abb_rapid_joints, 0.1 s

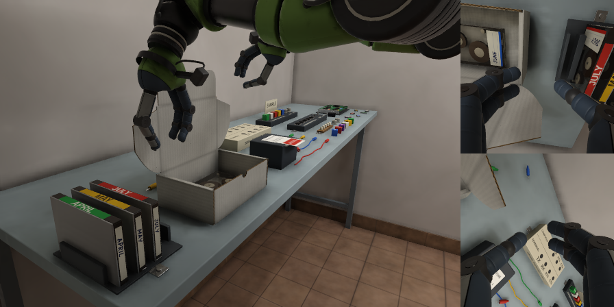R joints 2 6 107 12 -106 16, 602 -212 262, 72 0 -69, 66 -31 68, 24, tips 0 -21 146, 12 20 147, -12 20 147. L joints -15 14 87 -36 -104 -82, 553 154 178, 7 -8 -99, 0 100 -8, 40, tips 0 29 145, 12 -28 146, -12 -28 146. Torso joints 843. Camera 171 544 315, 51 -81 -30, -84 -54 1
T_ROB_R: MoveAbsJ [1.7,5.9,107.4,12.2,-105.6,16.1], vmax, fine, tool0;
T_ROB_R: g_MoveTo 24.4;
T_ROB_R: Set_thumb [0.0,-21.1,145.6];
T_ROB_R: Set_index [11.5,20.4,147.0];
T_ROB_R: Set_middle [-11.5,20.4,147.0];
T_ROB_L: MoveAbsJ [-14.7,14.0,86.6,-36.3,-104.1,-81.8], vmax, fine, tool0;
T_ROB_L: g_MoveTo 39.8;
T_ROB_L: Set_thumb [0.0,28.8,145.1];
T_ROB_L: Set_index [11.5,-27.7,146.4];
T_ROB_L: Set_middle [-11.5,-28.4,146.5];
Set_torso [843.3];

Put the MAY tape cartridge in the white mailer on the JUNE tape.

T_ROB_R: g_MoveTo 24.5;
T_ROB_R: Set_thumb [0.0,-21.4,145.1];
T_ROB_R: Set_index [11.5,21.0,146.6];
T_ROB_R: Set_middle [-11.5,21.0,146.6];
T_ROB_L: MoveAbsJ [-7.5,14.1,85.6,-38.6,-100.6,-89.3], vmax, fine, tool0;
T_ROB_L: g_MoveTo 34.2;
T_ROB_L: Set_thumb [0.0,24.8,145.1];
T_ROB_L: Set_index [11.5,-22.7,146.4];
T_ROB_L: Set_middle [-11.5,-20.4,146.5];
